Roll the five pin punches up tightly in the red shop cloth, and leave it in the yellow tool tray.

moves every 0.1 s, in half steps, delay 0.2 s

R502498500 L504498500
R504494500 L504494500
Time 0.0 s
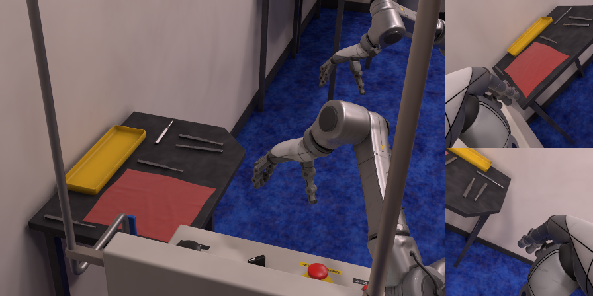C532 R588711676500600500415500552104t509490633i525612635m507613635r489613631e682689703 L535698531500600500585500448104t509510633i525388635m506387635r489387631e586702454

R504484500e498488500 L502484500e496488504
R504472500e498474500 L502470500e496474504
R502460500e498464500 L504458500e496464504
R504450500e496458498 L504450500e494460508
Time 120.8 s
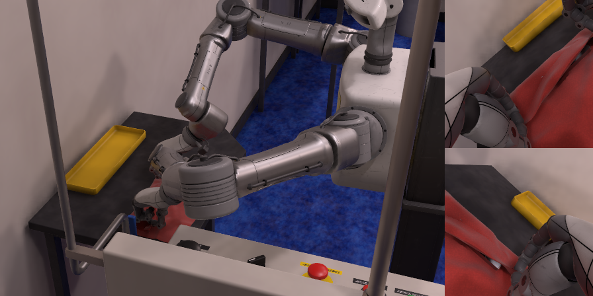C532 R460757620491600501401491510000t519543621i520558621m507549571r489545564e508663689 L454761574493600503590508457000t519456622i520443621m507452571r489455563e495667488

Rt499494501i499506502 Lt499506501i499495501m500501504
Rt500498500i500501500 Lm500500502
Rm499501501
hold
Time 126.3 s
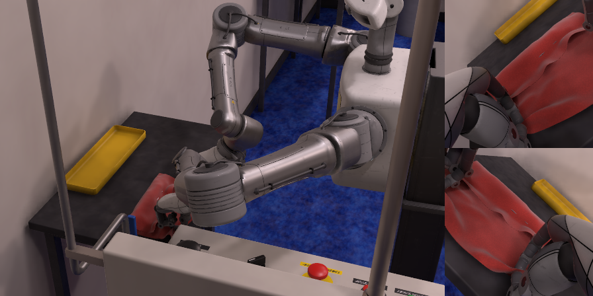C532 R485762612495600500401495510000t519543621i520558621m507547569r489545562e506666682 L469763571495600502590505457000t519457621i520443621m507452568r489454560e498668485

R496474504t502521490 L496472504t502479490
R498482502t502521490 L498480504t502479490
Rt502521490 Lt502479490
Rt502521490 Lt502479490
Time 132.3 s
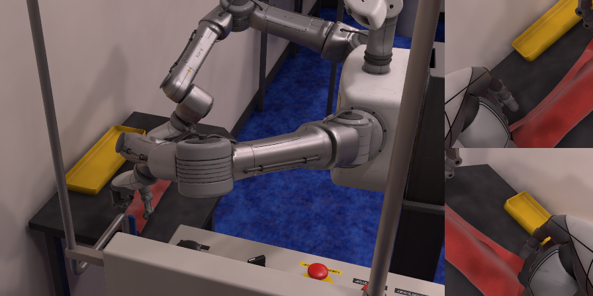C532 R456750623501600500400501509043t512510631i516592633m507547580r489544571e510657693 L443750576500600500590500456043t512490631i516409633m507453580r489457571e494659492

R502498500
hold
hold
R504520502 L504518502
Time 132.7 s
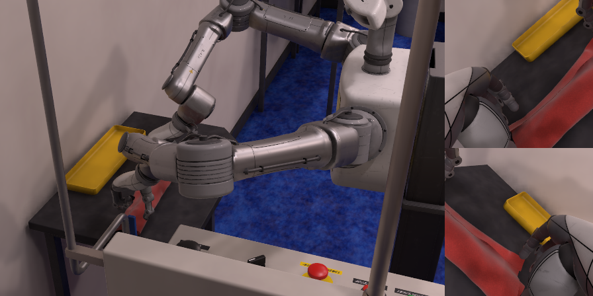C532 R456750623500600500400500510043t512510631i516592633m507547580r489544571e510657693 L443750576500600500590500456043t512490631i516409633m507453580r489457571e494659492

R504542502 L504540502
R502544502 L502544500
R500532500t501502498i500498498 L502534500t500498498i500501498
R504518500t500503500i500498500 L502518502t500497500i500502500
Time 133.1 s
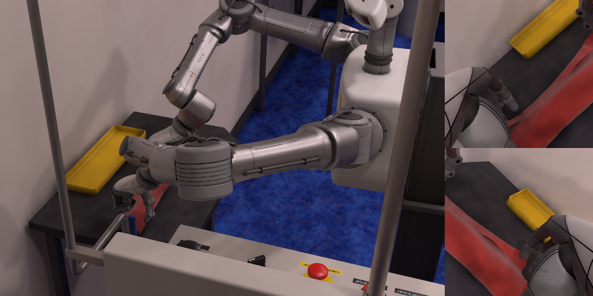C532 R457754624500600500400500509043t512510631i516592633m507547580r489544571e510660692 L443754576500600500590500456043t512490631i516409633m507453580r489457571e492661493

R504506502t501510499i501491499m500500498r500500498 L504506502t501490499i501509499m500500498r500500498
R504502502t501503497i500498497m499500500r499500500 L504500502t501498497i500502497m500500501r500500501
R502504502t501502495i500498495r500500501 L502502502t501499495i500502495m500500501r500500501
R502504502i499500495m500500501r500500501 L502504502i499500495
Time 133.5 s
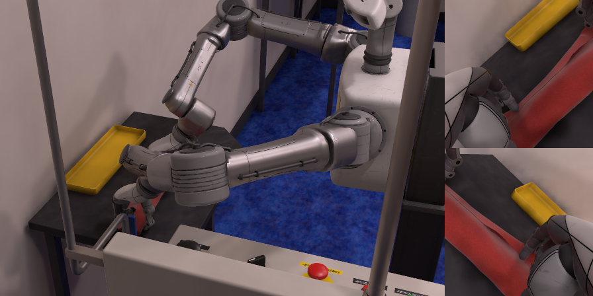C532 R456759623500600500400500509034t513516630i517586632m507547580r489544571e509663691 L443760575500600500590500456034t513484630i517415632m507453579r489457570e491664494

R502504502t501502496i500497495 L502504500t501498496i500503495
R502504500t501503497i500496497 L502502500t501497496i500504496
R502504500t501504497i501496498 L504504502t501495497i501504498
R504504500t501506499i500496500 L504504502t501493499i500505500
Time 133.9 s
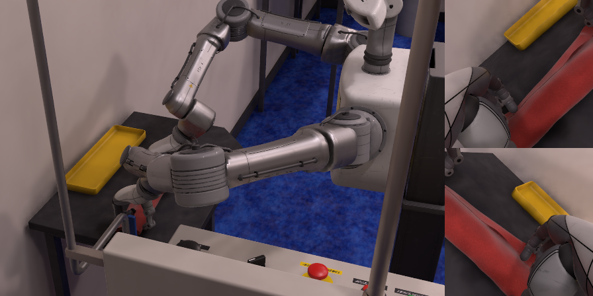C532 R456761624500600500400500509032t514517624i516583625m507547580r489544572e508664691 L443761575500600500590500456033t514483624i516417625m507453580r489457572e491665494

R504506502t500503500i500496500 L502504502t501497500i501505500
R502504502t501505500i501495500 L502504500t501495500i501505500
R502502500t500501500i500498499 L502504500t500500501i500502499
Rt500507498i502489496m500500498r500500498 Lt500493498i501510497m500500498r500500498
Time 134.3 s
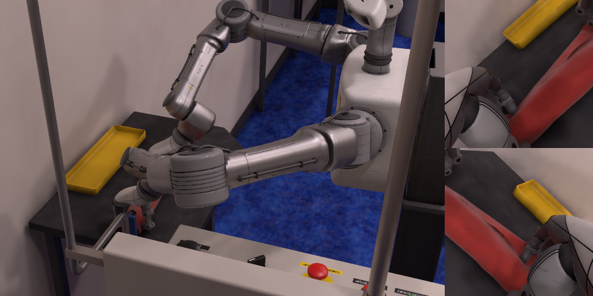C532 R456762624500600500400500510024t515522622i517578624m507547580r489544572e508665691 L443762576500600500590500456024t515478622i517422624m507453580r489457572e491666494

Rt501518495i503479492m500500496r500500497 Lt501482495i503520493m500500496r500500497
Rt502523493i505476490r500500497 Lt502477492i504524490r500500497
R502500502t501520494i503482493m500500497r500500497 Lt501480494i503519493m500500497r500500497
Rt500512498i501490499m500500497r500500497 Lt500489498i501510499m500500497r500500497
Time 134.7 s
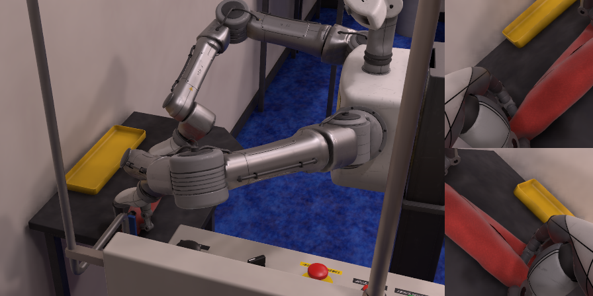C532 R456762623500600500400500510004t517534620i520562618m507547577r489544569e508666691 L443763575500600500590500456004t517466620i520438619m507453577r489457569e490666494

Rt500506500i500494501m500500497r500500497 L504498502t499494500i500505501m500500497r500500497
Rt500507499m500500497r500500497 Lt500495500i501504501m500500497r500500497
Rt500506499i501495500m500500497r500501497 Lt500495499m500500497r500499497
Rt500508498i501494499m500500497r500501497 L502500500t500493498i501505499m500500497r500499497
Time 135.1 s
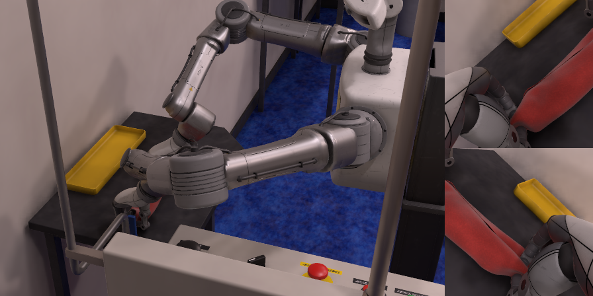C532 R456763624500600500400500509000t518540620i520556619m507547574r489544566e508666691 L443763576500600500590500456000t518461620i520444619m507453574r489457566e490666494

Rt501516494i502487493m500501497 Lt501485495i502512494m500499497
Rt502520491i503482490r500501498 Lt502481492i503516491r500499498
Rt502521491m500501498 Lt502480492i504517491m500499498
Rt502521491i503482490r500501499 Lt502480492r500499499
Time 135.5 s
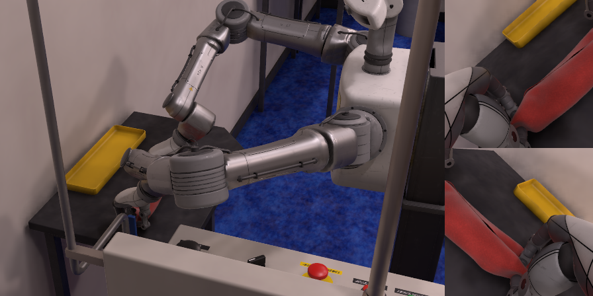C532 R456762624500600500400500510000t518540621i521556621m507547570r489545562e508666691 L443763576500600500590500456000t518460621i520444620m507453570r489456562e490666494

Rt502522490m500501499r500501499 Lt502480491m500499499r500499499
Rt502522490 Lt502479491i504517490r500499499
Rt502522490i504482489 Lt502479491
Rt502522490 Lt502479491
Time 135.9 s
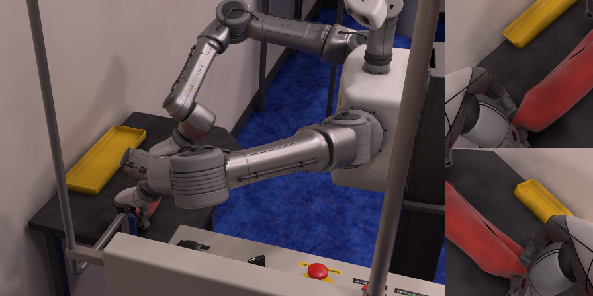C532 R456762624500600500400500509000t518540622i520555621m507548568r489546561e508666691 L443763576500600500590500456000t518461621i520445621m507452568r489454561e490666494

Rt502522490 Lt502479491
Rt502522490 Lt502479491
R500484502t502522490 L500484502t502479491
R498460502t502522490 L496460502t502479491
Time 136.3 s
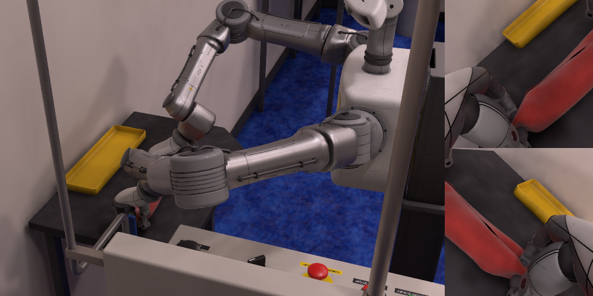C532 R456762624500600500400500509000t518540622i520555621m507549568r489546560e508666691 L443763576500600500590500456000t518461621i520445621m507451568r489454560e490666494

R494434504t502523490 L494434504t502478490i504518489
R492418506t502523489i504481488 L494418504t502478490e512456499
R494418506t502523489 L494418504t502478490i504519488
R496430504t502523489 L496430504t502478490
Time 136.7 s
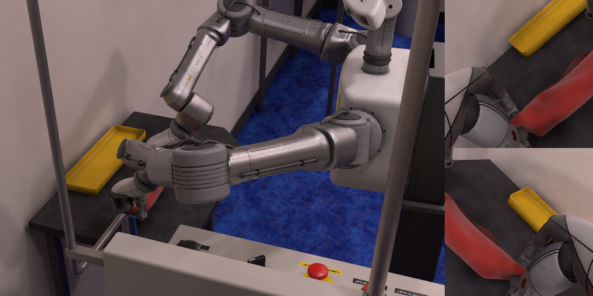C532 R455751624500600500400500509000t518540622i520555622m507549568r489546560e510658693 L441751576500600500590500456000t518460622i520445622m507451568r489454560e493659493

R498456504t502523489 L496456502t502477490
Rt503523489 L498482500t502477489
R500496502t503523489 Lt502477489i504520487
Rt503523489 L502496502t502477489
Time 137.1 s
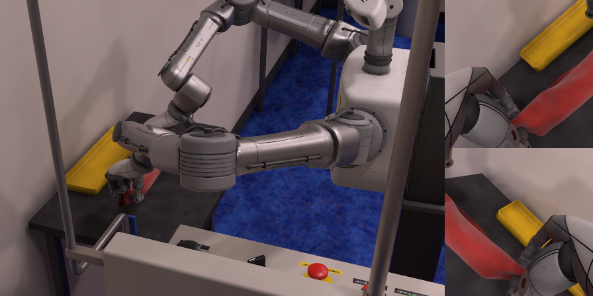C532 R454741624500600500400500509000t518540622i520555622m507549568r489546560e512652694 L440741576500600500590500456000t518460622i520445622m507451568r489454560e495655492

Rt503523489 Lt502477489
Rt503523489 Lt502477489
Rt503523489 L504496500t502476489
Rt503523489 Lt502476489
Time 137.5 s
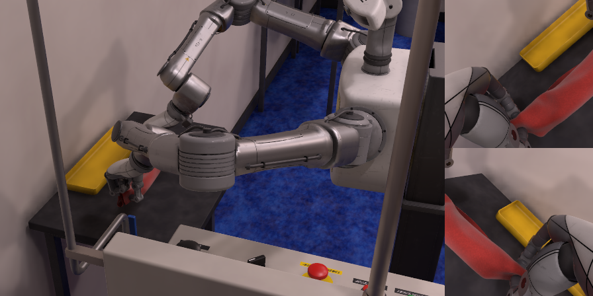C532 R453741624500600500400500509000t518540622i520555622m507549568r489546560e512653694 L440741577500600500590500456000t518461622i520445622m507451568r489454560e495655492

Rt503523489 Lt502476489
Rt503523489 Lt502476489
Rt503523489 Lt502476488
Rt503523489 Lt502476488
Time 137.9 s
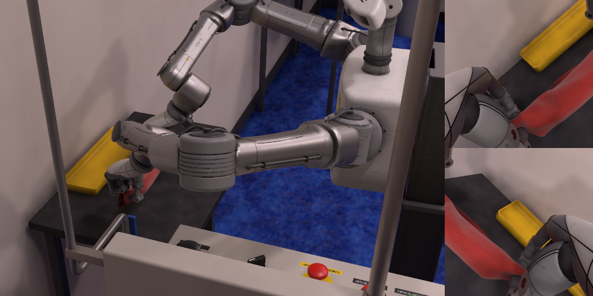C532 R453741624500600500400500509000t518540622i520555622m507549568r489546560e512653694 L440741576500600500590500456000t518460623i520445622m507451568r489454560e495655492

Rt503523489 Lt503476488
Rt503523489 Lt502476488
Rt503523489 Lt502476488
Rt503523489 Lt502476488
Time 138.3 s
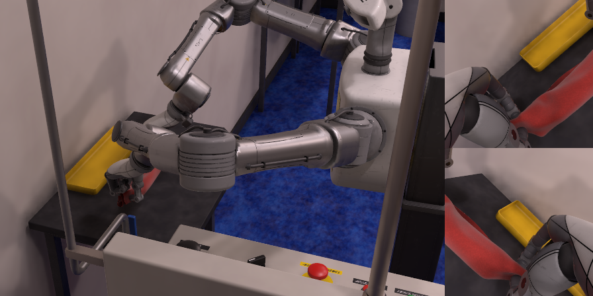C532 R453741624500600500400500509000t518540622i520555622m507549568r489546560e512653694 L440741576500600500590500456000t518460622i520445622m507451568r489454560e495655492

Rt503523489 Lt502476488
R504496504t503523489 L502496504t502476488
R499498522500502500500t503523489 L499498520t502476488
R494500544t503523489 L492500544500502500500t502476488
R491502570500502500500t503523489 L485502569t502476488
R488504588500504500500t503523489 L482504585500504500500t502476488
R485506595t503523489 L482504593t502476488e452510580
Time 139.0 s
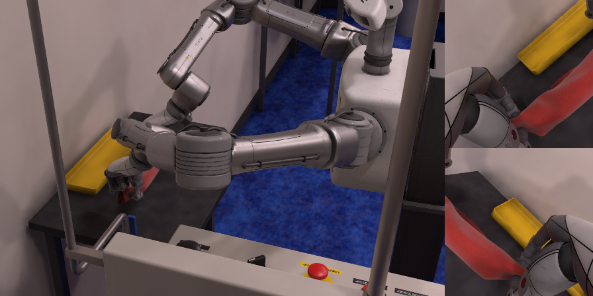C532 R452742630500600500401500510000t518540622i520555622m507549568r489546560e514653700 L438742583500600500590500456000t518460622i520445622m507451568r489454560e489656500

R486504593500504500500t503523489 L482504593500504502500t502476488
R486504593500504500500t503523489 L480502591500504502500t502476488
R482504591500504500500t503523489e528508547 L478502589502504502500t502476488
R468506585t503523489e518514533 L466504584502504502500t502476488
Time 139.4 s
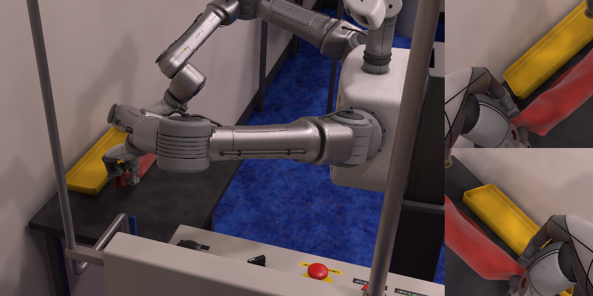C532 R449743650501600500401501513000t518540622i520555622m507549568r489546560e521654712 L433744603500600499588499453000t518460622i520445622m507451568r489454560e480659517

R450508576500504502500t503523489 L450506576t502476488
R433510557t503523489 L431510559t502476488
R422512540t503523489 L418512540t502476488
R418520530t503523489 L417518528t502476488
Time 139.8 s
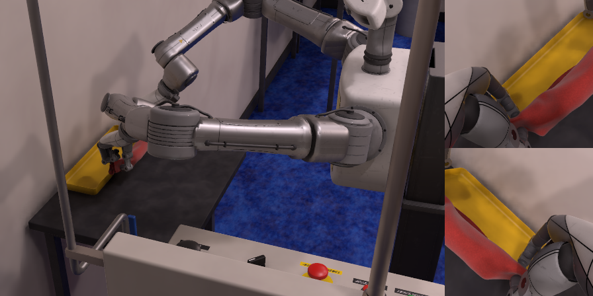C532 R440746668500600500401500516000t518540622i520555622m507549568r489546560e523658717 L424746620500600499587499451000t518460622i520445622m507451568r489454560e475664533

R425526524t503523489 L421524524502500502500t502476488
R445536517t503523489 L441536517t502476488
R467544510t503523489 L466544508t502476488
R486538503t503523489 L484538501t502476488
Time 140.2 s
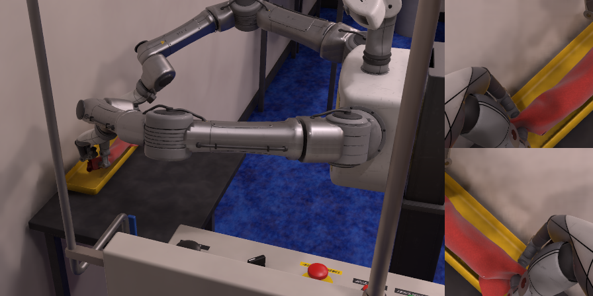C532 R423751674501600500401501516000t518540622i520555622m507549568r489546560e518669712 L407752627501600499587498451000t518460622i520445622m507451568r489454560e473676545

R498526498t503523489 L496528498t502476488
R502512496t503523489 L502516498t502476489
Rt503523489 L502506498t502476489
Rt503523489 Lt502476489
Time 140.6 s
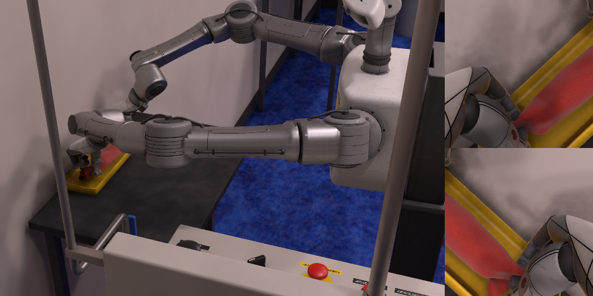C532 R420759675500600500401500516000t518540622i520555622m507549568r489546560e516674710 L404760628500600499587499451000t518460622i520445622m507451568r489454560e472681548

R502500498t503523489 Lt502476489
Rt503523489 Lt502476489
Rt503523489 Lt502476489
R504498498t503523489 Lt502476489
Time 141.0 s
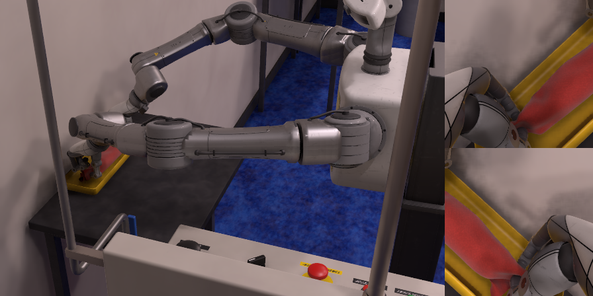C532 R420760675500600500401500516000t518540622i520555622m507549568r489546560e516675710 L403760628500600499587500451000t518460622i520445622m507451568r489454560e472681548

R504498496t503523489 L502496496t502476488
Rt503523489 Lt502476488
Rt503523489 L502498498t502476489
Rt503523489 Lt502476489
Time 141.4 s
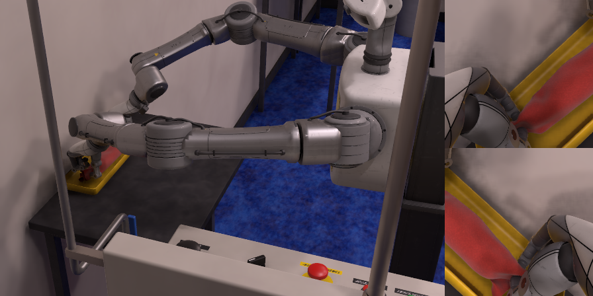C532 R420760675500600500401500516000t518540622i520555622m507549568r489546560e516674710 L403760628500600499587500451000t518460622i520445622m507451568r489454560e472681547

Rt503523489 Lt502476489
Rt503523489 Lt502476488
Rt503523489 Lt502476489
Rt503523489 Lt502476489
Rt502518492i503486492m500499502r500500501 Lt502482492i503515491m500501502r500500501
Rt500504497i500501498m500498504r500499506 Lt500496497i500499498m500502504r500501506
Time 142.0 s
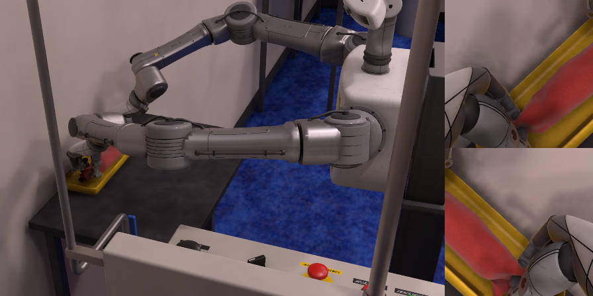C532 R420760675500600500401500516000t518540622i520555622m507549568r489546560e516674710 L403760628500600499587500451000t518460622i520445622m507451568r489454560e472681547

Rt499492500i498514502m500497508r500497508 Lt499508500i498486501m500503508r500503508
Rt498489500i497517502m500500509r500499506 Lt498511500i497483501m500501509r500501506
Rt498488501i498517502r500499505 Lt498513501i498484502r500501505
Rt499494500i499507500m500501504r500499504 Lt499506500i499494501m499499504r500501504
Rt500499500i500501500r500499503 Lt500501500r500501503
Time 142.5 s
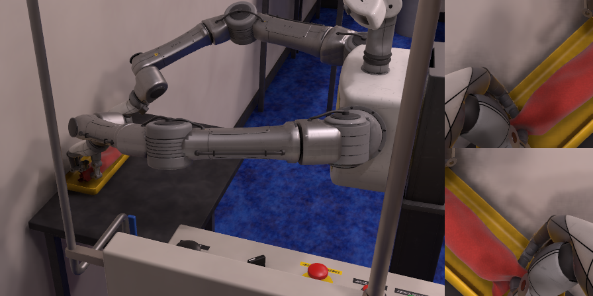C532 R420760675500600500401500516010t517532622i518569624m507546577r489544568e516674710 L403760628500600499587500451010t517468622i518430623m507454577r489456568e472681547

R504498500t500498500i500501500 L504496498t500501500i500499500
R509488514 L499486484
R515474531 L494472468
R520444533 L496444462
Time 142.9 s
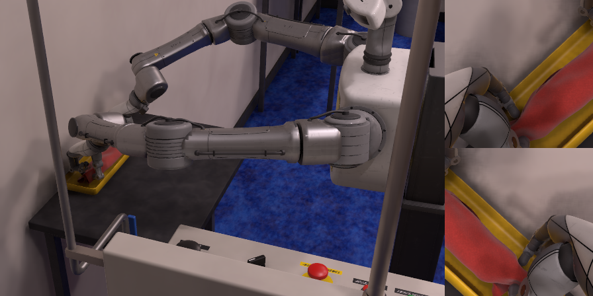C532 R420760675500600500401500516016t516528622i518574623m507547580r489543572e517674711 L403760627500600499587500451016t516472622i517426624m506453580r489457571e472681546

R525418527 L504418466
R535406512 L525406471
R550410494 L545410474
R569422481 L565424473e516438451
